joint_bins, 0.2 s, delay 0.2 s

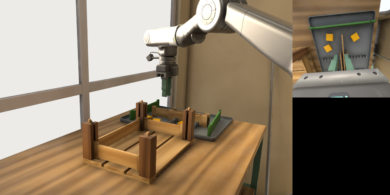R joints -6 77 15 0 88 -32, 831 14 119, -1 0 -100, 61 -79 0, 21. Torso joints 484. Base. Camera -106 479 331, 91 -36 -22, -37 -93 2

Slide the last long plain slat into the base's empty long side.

128 128 128 128 128 128 48 128 128 128 128
